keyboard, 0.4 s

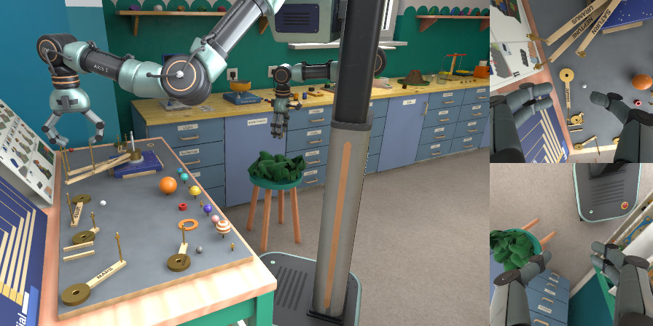R 152 431 1347, 1 100 3, -47 3 -88, 60, tips 0 -39 146, 12 38 146, -12 38 146. L -430 305 838, 0 100 1, 98 0 20, 51, tips 0 34 132, 12 -33 133, -12 -34 133. Base. Camera 477, 0 39 92, 100 -1 0

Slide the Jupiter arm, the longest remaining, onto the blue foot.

L> a6 f75 s19 q4 x1
